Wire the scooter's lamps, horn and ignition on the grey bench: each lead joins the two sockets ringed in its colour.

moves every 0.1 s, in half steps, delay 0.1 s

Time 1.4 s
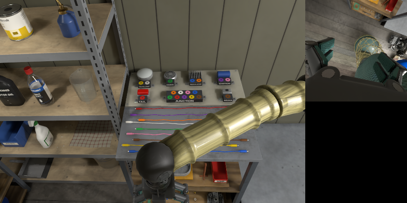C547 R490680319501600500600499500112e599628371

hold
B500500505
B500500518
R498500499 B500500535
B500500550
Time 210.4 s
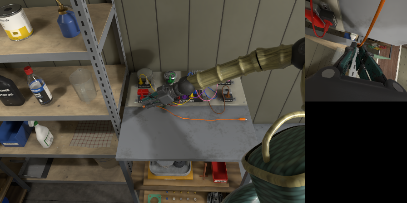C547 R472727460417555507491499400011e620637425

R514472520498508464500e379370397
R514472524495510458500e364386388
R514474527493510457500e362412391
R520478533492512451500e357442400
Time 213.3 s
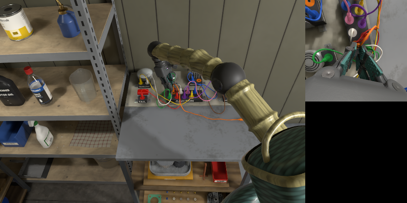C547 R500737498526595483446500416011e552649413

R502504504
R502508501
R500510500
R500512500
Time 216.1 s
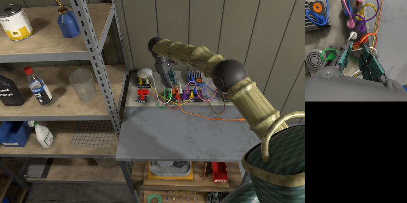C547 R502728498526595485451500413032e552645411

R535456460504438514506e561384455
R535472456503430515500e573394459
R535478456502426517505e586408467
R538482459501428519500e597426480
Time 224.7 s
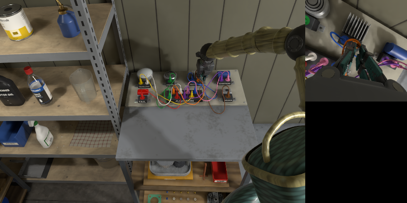C547 R546737513495595531599501513011e605616411

R492508498498500499500
R494508499
R497510501
R498510499
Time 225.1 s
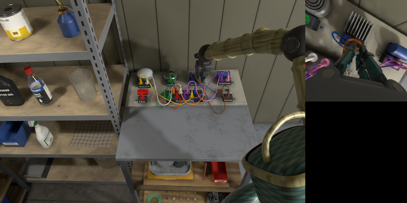C547 R545739513495595530599501513011e603617411

R499510497
R499512497
R500516500
R500518500
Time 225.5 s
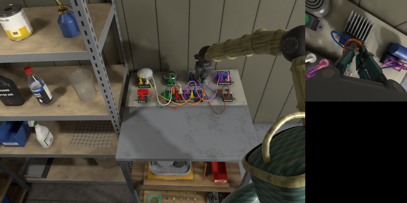C547 R545740513495595531599501513011e602617411

R500522500497500501500
R500526500
R500528500
R500532500
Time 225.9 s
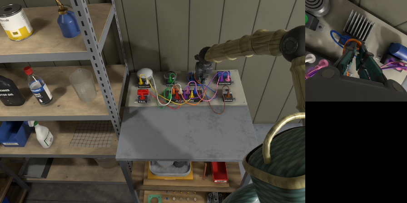C547 R545741513494595532599502513011e602617412

R500530500
R499502502498500499500
R499502502496500500500
hold
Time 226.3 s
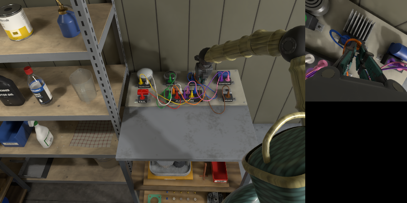C547 R545741513495595532599501513011e601617411

hold
hold
hold
R498500499498500499500
R498498499
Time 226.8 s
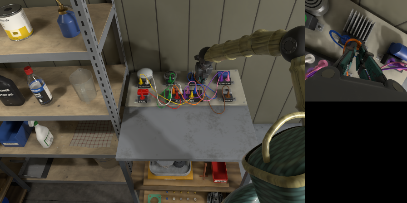C547 R545741513495595531599502513011e602618412

hold
hold
R498496499500500500510
R499494497500500500512
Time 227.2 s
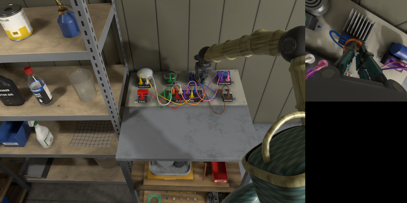C547 R545741513495595530599501513011e602618412

R500476493
R503452488500500500505
R500418477500502500500
R496396463498504499506
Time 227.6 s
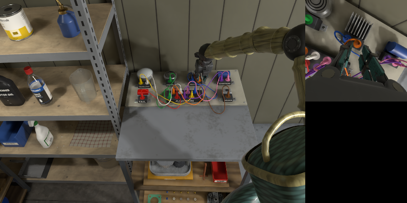C547 R545734511495595530599501512028e602614409

R489386452494510499500e512442444
R482390443489516498526e505448447
R479414444485518498500
R479440448484516500500
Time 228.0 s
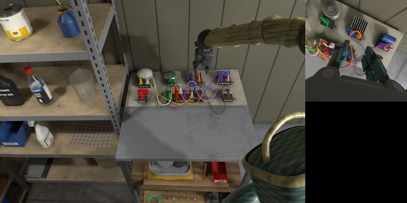C547 R543710501499597526600501503057e604602397

R481466461487512499500
R487480474491508499500
R494492487494504499500
hold
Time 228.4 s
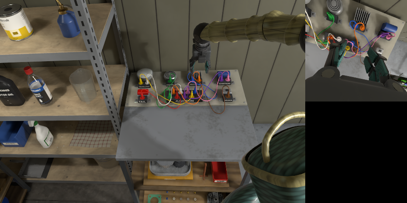C547 R539703493501598518600500495060e603597392

hold
hold
hold
hold
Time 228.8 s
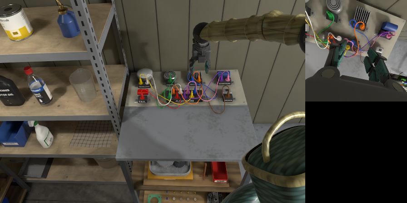C547 R539703493501599517600500495060e602598392

hold
hold
hold
hold
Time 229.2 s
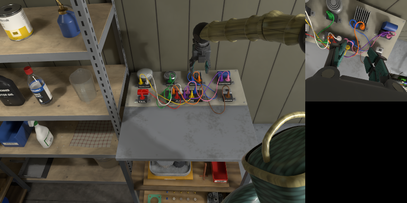C547 R539703493501599517600500495060e602598392

hold
hold
hold
hold
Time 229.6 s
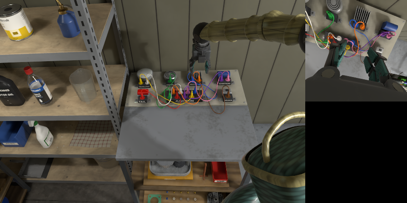C547 R539703493501599517600500495060e602598392

done
